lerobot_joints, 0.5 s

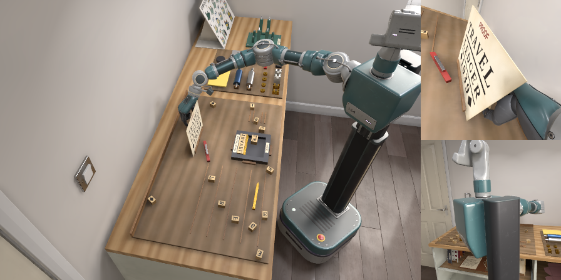R joints 53 73 -66 57 119 -46 -34, 548 -543 898, -1 21 -98, 100 6 0, 12, tips 15 28 124, 15 67 125, 6 43 73, -10 40 65, -21 39 59. Torso joints 738. Base. Camera 1071 435 2030, -36 -55 -75, -83 56 -2
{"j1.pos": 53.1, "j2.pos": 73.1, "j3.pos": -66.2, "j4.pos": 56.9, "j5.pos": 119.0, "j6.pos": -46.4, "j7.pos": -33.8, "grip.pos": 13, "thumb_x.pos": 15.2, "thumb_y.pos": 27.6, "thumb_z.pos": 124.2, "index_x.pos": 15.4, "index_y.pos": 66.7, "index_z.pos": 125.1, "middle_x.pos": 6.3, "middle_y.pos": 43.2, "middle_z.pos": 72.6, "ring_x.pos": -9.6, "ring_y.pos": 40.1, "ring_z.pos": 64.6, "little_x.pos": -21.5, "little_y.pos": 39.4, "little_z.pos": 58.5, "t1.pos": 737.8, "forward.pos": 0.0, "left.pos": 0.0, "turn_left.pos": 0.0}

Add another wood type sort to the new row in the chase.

{"j1.pos": 51.6, "j2.pos": 83.3, "j3.pos": -65.0, "j4.pos": 68.5, "j5.pos": 120.2, "j6.pos": -46.6, "j7.pos": -30.2, "grip.pos": 0, "thumb_x.pos": 15.0, "thumb_y.pos": 33.4, "thumb_z.pos": 123.4, "index_x.pos": 16.1, "index_y.pos": 61.1, "index_z.pos": 123.8, "middle_x.pos": 6.3, "middle_y.pos": 43.2, "middle_z.pos": 68.6, "ring_x.pos": -9.5, "ring_y.pos": 40.1, "ring_z.pos": 60.1, "little_x.pos": -20.9, "little_y.pos": 39.4, "little_z.pos": 55.0, "t1.pos": 737.8, "forward.pos": 0.0, "left.pos": 0.0, "turn_left.pos": 0.0}
